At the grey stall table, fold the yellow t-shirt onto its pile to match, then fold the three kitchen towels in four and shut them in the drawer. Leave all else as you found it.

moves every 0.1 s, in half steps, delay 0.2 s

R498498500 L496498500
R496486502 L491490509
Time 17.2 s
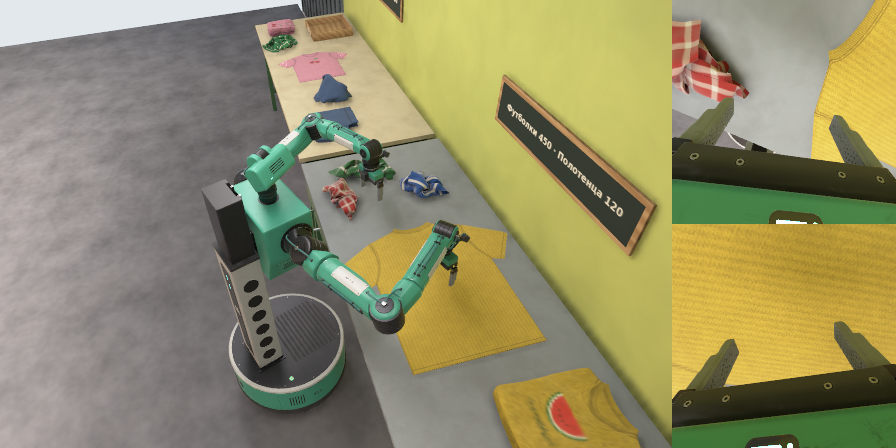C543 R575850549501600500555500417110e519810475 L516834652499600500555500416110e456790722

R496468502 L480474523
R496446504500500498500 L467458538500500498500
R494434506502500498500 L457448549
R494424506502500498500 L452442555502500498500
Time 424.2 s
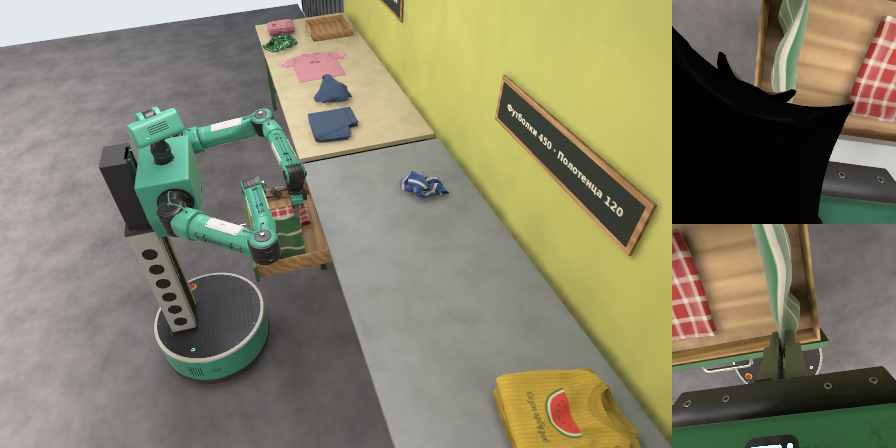C543 R405850625513599503523500403004e420791534 L435845632492600498477500597004e400780718

R488520529486502497500 L488520531486500497500
R483520547482502495500 L483518551482498495500
R482522555484502495500 L482522559482498495500e479522582
R481526551486502495500 L482528555486498497500
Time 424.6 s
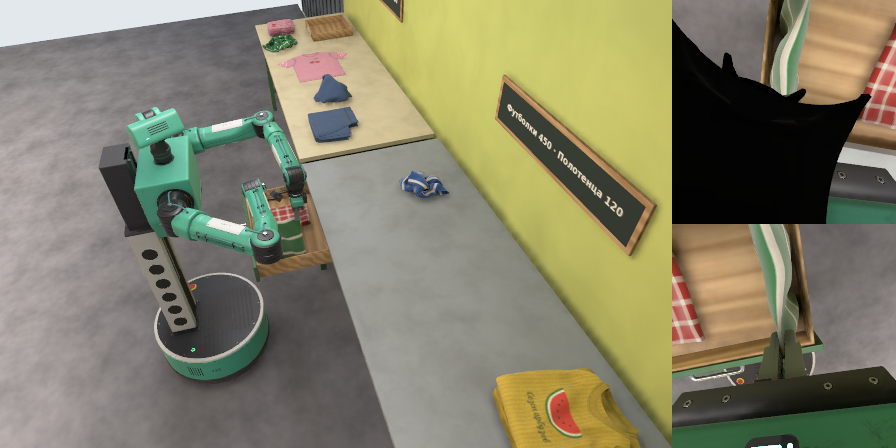C543 R405854625515599496522493403004e423792540 L435850633493599491476507597004e400784722

R483530543488502497500 L483532547488500497500
R485536543488502497500 L483538545488500497500
R485538545488502497500 L485542549488500497500
R485540545490502497500 L485544549488500497500
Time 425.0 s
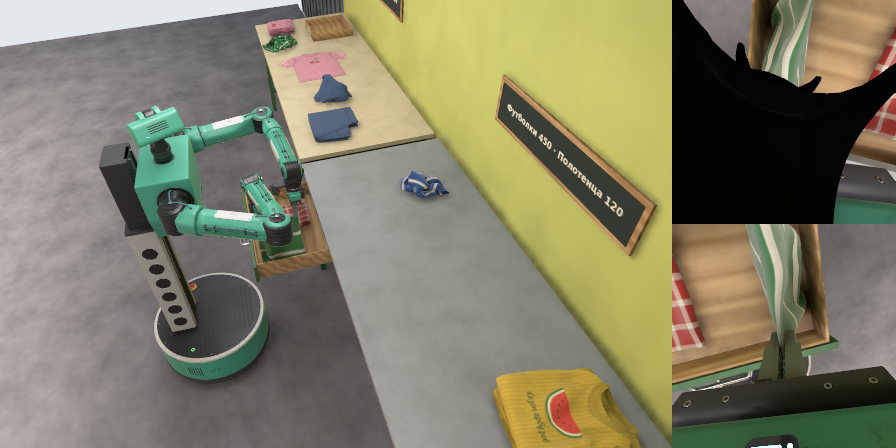C543 R402860636518597485520481404004e429795561 L432855644496598480475519595004e395789739

R485542545490502497500 L485546549490498497500
R485542543492500497500e499522572 L485546547492498499500e469530550
R485542541494500498500 L485546545492500499500e471528542
R487540541494500498500 L487544545494500498500
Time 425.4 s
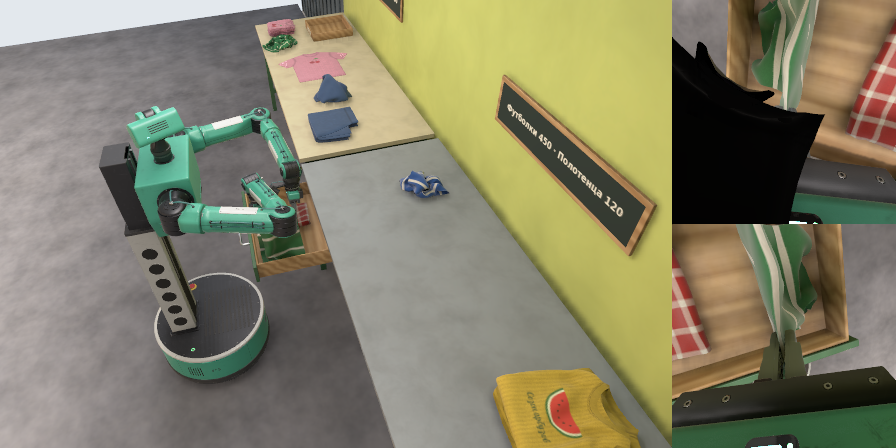C543 R400869645519595477519473405004e431801577 L429865654498596472475527593004e389797752

R487540543494502498500 L487544545494500498500
R487540543496500498500 L487544547496500496500
R487540541496500498500 L487546547496500496500
R487540541496500498500 L487544545496500498500
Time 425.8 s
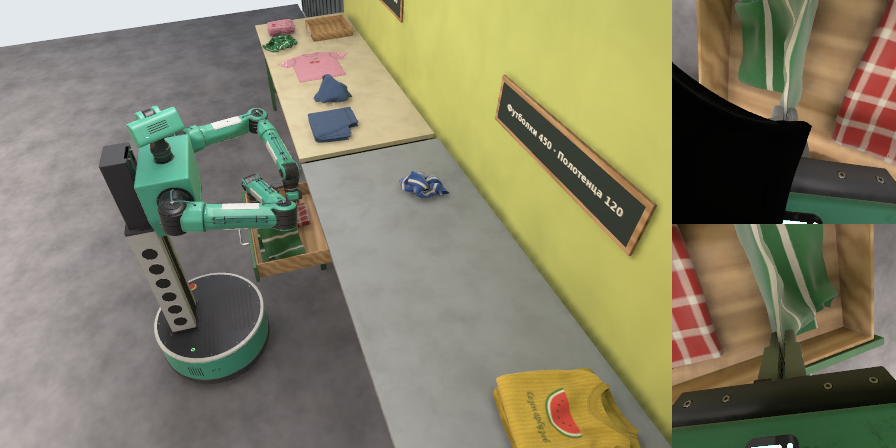C543 R397877654520594472518468407004e430806591 L427874664499594467475532592004e382802761

R487538541496500498500 L487544543496500498500
R489538541 L489544543
R489540541498502498500 L489546543498498496500e470520526
R487540539 L489546543e472518524
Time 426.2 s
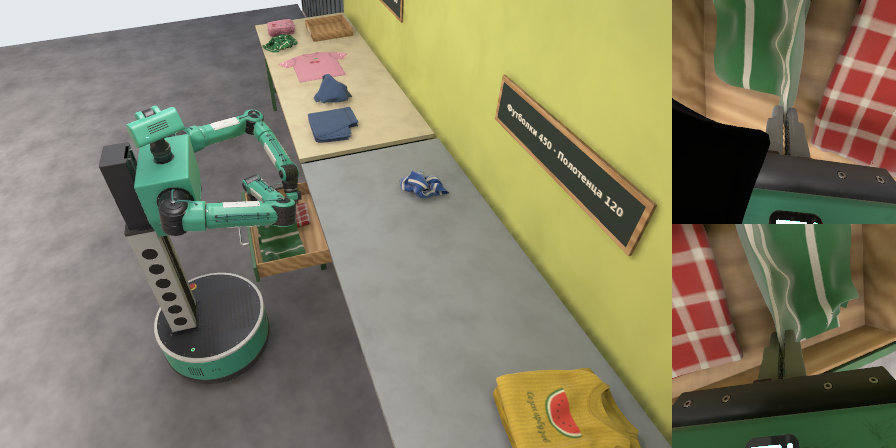C543 R395886663521593468517465408004e427812602 L424884673500593464476535590004e375808769

R488536535498500500500 L489542539498500498500e473516522
R490530531 L490534533
R492524525 L494526524500500498500
R493516517 L495520518
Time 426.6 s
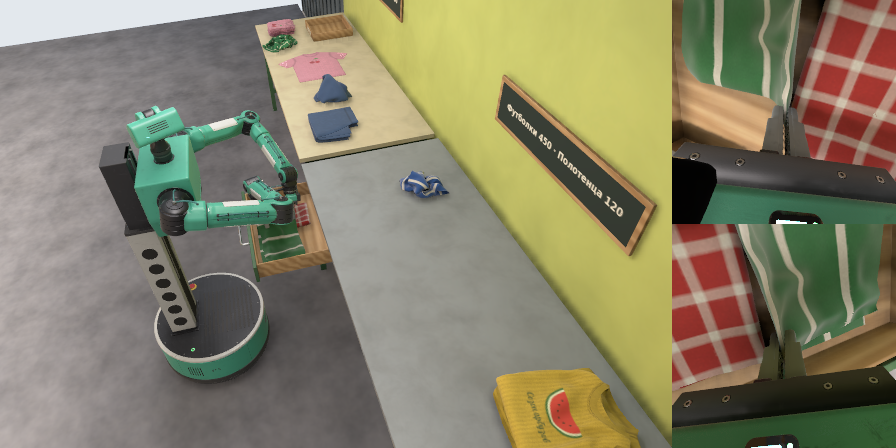C543 R393894672521592466517463409004e423818612 L422894682502593462476537590004e369812774

R496508506 L497510510
hold
hold
R498498498
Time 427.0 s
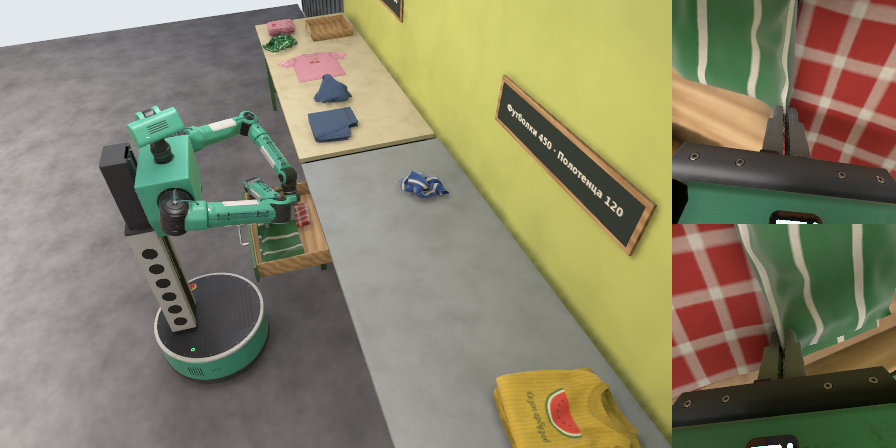C543 R392898676521592467517463409004e421821615 L421898687502592462476538589004e366814776

hold
R496498504500500498500e497494512 L498500504
R495500510 L497500510
R493500515 L495500514
R495500510500502500510 L497500512500500500510
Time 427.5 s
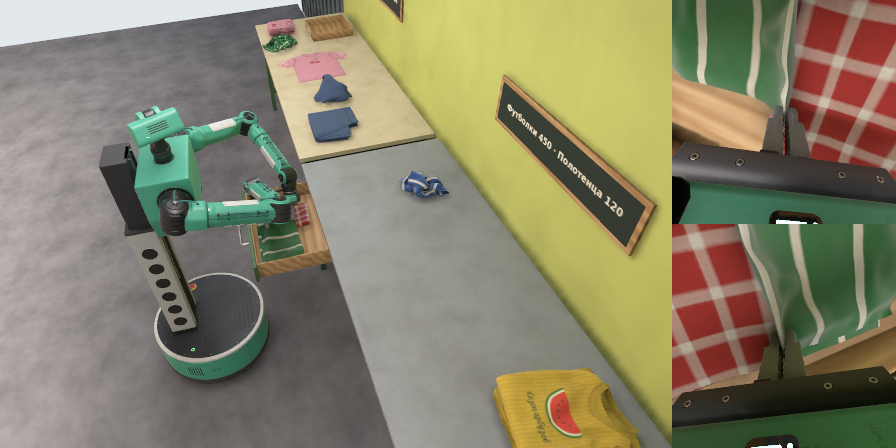C543 R392899676521592467517463409004e420820616 L421898687502592462476537590004e366814776

R495498508500500500507 L497498510500500500507
R497494510500500500510 L497496508502500500516
R497494510 L495494508
R497494510 L495494510
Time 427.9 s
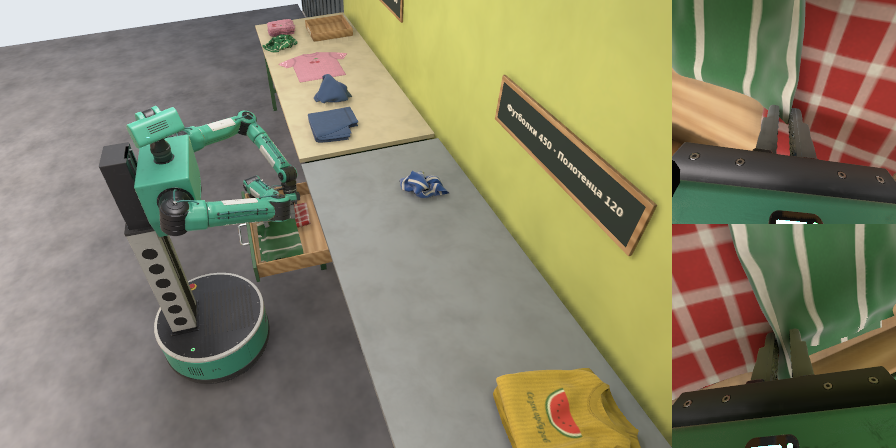C543 R391899679522592466516463409011e419821619 L421899690502592462476538589011e364814778

R497494510 L495494510
R495494512 L495494512
R493494519502500500500 L493492519
R492490529504500500500 L492490527504500500500
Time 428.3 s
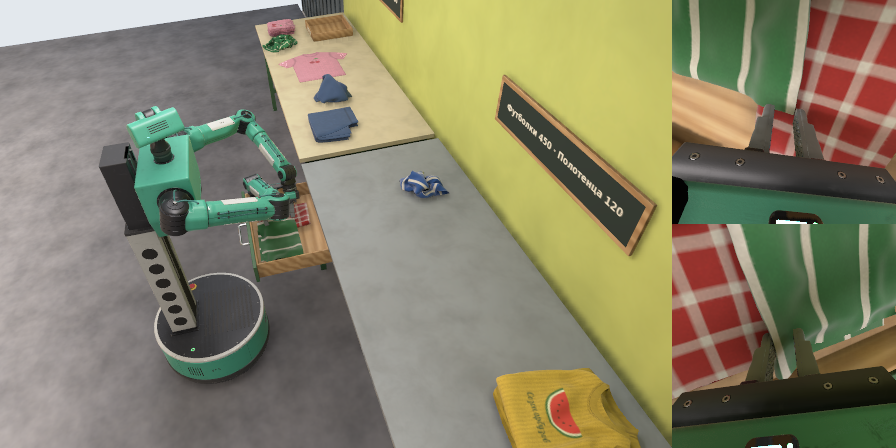C543 R391898682521592466516463409022e418821621 L420898693502593463476537590022e362813779

R490482535508498501500 L490482533506500502500
R490472535510498501503 L490472535510500503500
R492456529514498503500 L490456529514502503500
R493444520516498503500e513470491 L492444523516502503503e504456504
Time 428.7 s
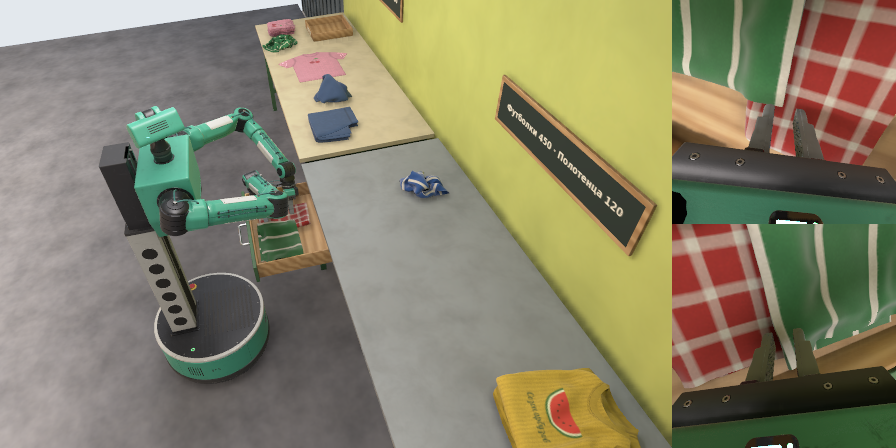C543 R389896687521593469517465408022e417820624 L419896698502593464476535590022e359811782

R496440504516496503500 L497446514514500503500
R501444490514492501500 L501456508510498503500
R504438478516490499500 L502458506510496501500
R508428471520488497504 L505450508512496501505
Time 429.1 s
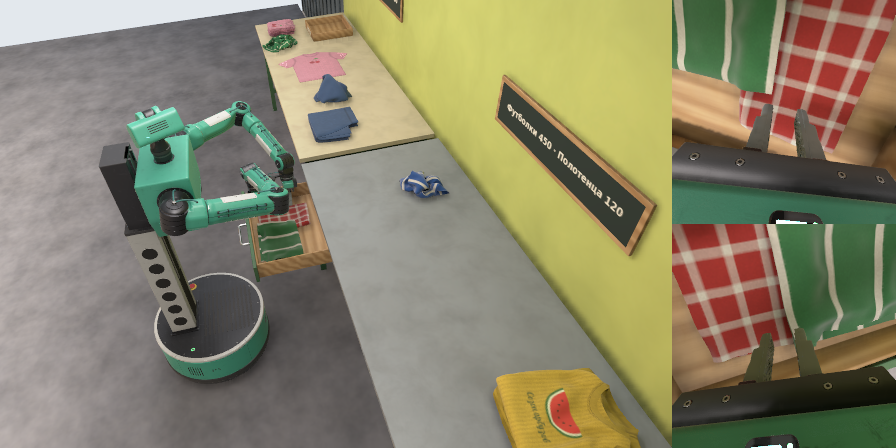C543 R388886692520596479519475405025e419815623 L417886703500596474476525594025e359803784

R512424465522484497500 L503442508514496501500
R519428461522480495500 L505438510514496501500
R529442458519478491500e529454422 L505440516514496501500e510460497
R537458457517476487500 L503442522514494501503
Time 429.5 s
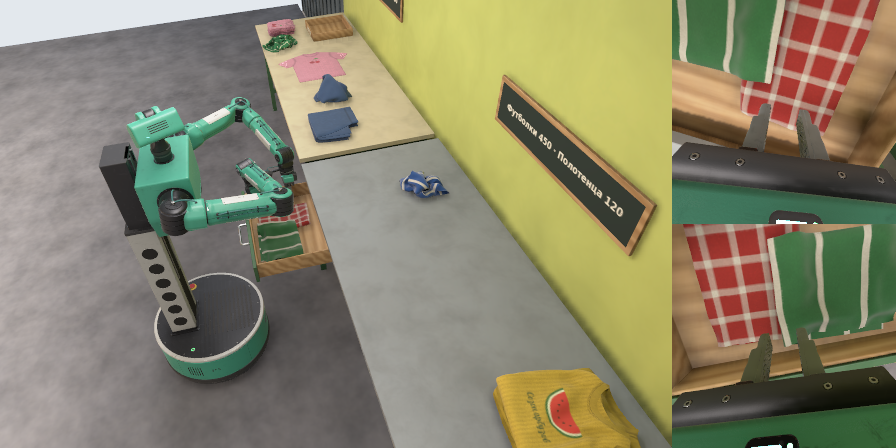C543 R390872687523597494528487405029e425808612 L418877705500598482473518595030e360797783

R541466457517474485500 L504446530510490501500
R541468457517474485500 L505452538506484502500
R541468455515474487500 L507456546504482502500
R541468455515474485500 L505462550504482502500
